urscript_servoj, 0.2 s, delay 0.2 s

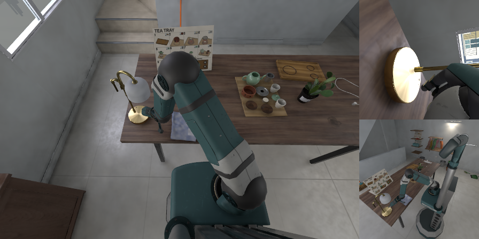R joints -39 48 118 -35 -47, 499 334 76, 53 -14 -83, 26 96 1, 72, tips 15 -12 123, 15 105 124, 6 44 75. Torso joints 663. Base. Head 0 60. Camera 7 173 848, 50 0 -87, 0 -100 0
servoj([-0.6762, 0.8465, 2.0567, -0.6102, -0.8273])
rq_move(64)
set_thumb([0.015, -0.012, 0.123])
set_index([0.015, 0.105, 0.124])
set_middle([0.006, 0.044, 0.075])
set_torso([0.663])
set_base([0.000, 0.000, 0.0000])
set_head([0.0017, 1.0466])

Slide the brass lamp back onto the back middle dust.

servoj([-0.8431, 0.8892, 1.9551, -0.5801, -0.8887])
set_index([0.016, 0.106, 0.124])
set_middle([0.006, 0.043, 0.074])
set_base([0.000, 0.000, 0.0001])
